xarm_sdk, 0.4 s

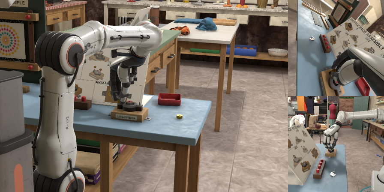R 552 138 876, 4 5 -100, 47 88 6, 10, tips 23 51 176, 33 82 178, 8 81 177, -14 57 86, -30 57 78. Base. Camera -699 -724 1334, 82 50 -29, 53 -85 3
arm.set_servo_cartesian([551.6, 137.9, 876.1, 176.5, 0.6, 151.6])
arm.set_gripper_position(60)
arm.move_thumb(22.9, 50.9, 175.8)
arm.move_index(33.1, 82.3, 177.8)
arm.move_middle(8.1, 81.4, 177.2)
arm.move_ring(-13.9, 57.1, 86.1)
arm.move_little(-29.8, 56.7, 77.8)
base.move(0.0, 0.0, 0.0)

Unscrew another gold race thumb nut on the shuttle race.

arm.set_servo_cartesian([552.1, 138.2, 875.4, 176.8, 0.0, 153.2])
arm.set_gripper_position(0)
arm.move_thumb(21.0, 63.0, 171.8)
arm.move_index(31.8, 75.8, 175.8)
arm.move_middle(8.9, 76.1, 174.7)
arm.move_ring(-13.8, 58.6, 80.9)
arm.move_little(-29.9, 58.2, 73.8)
base.move(-0.1, 0.0, 0.0)
